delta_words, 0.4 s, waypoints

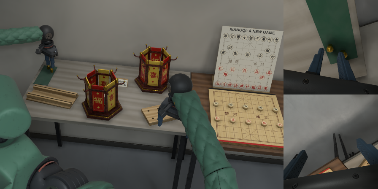R 167 957 984, 0 100 -1, -86 1 51, 110. L -489 1197 1742, 0 100 0, -79 0 61, 30. Base. Camera 1256, 3 63 78, 100 -4 0

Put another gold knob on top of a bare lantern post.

R near 1 tipaway 0 L right 2 down 30 tipaway 0 B500500500
